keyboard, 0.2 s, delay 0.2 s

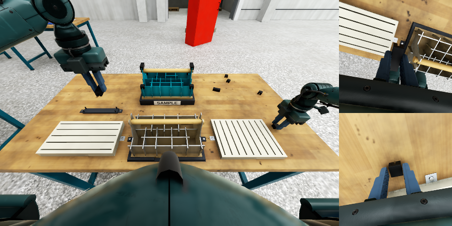R 546 478 352, 0 100 0, -7 0 -100, 27. L -240 239 331, 0 100 0, 100 0 7, 17. Base. Head 0 48. Camera 503, 0 74 67, 100 0 0

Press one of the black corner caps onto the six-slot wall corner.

R> r2 x26 L> x17
